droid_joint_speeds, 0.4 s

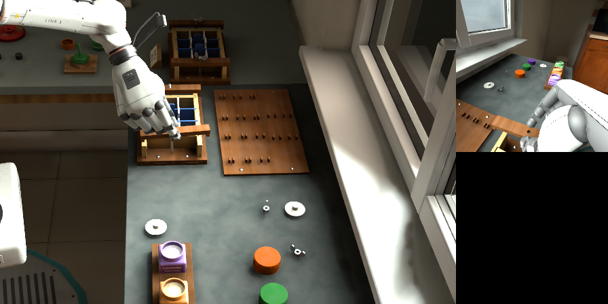R joints -23 -2 118 -73 84 125, 561 10 102, 47 -7 -88, -12 -99 1, 7, tips 21 46 176, 22 85 178, 9 64 89, -14 61 80, -31 60 72. Torso joints 278. Base. Camera 273 -1226 1131, 25 72 -65, 96 -28 5

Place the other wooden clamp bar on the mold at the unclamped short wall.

[-0.11, 0.09, -0.09, -0.02, 0.21, 0.09, 1.00, 0.000, 0.000, 0.000, 0.000, 0.000, 0.000, 0.000, 0.000, 0.000, 0.000, 0.000, 0.000, 0.000, 0.000, 0.000, 0.000, 0.000, 0.000, 0.000]
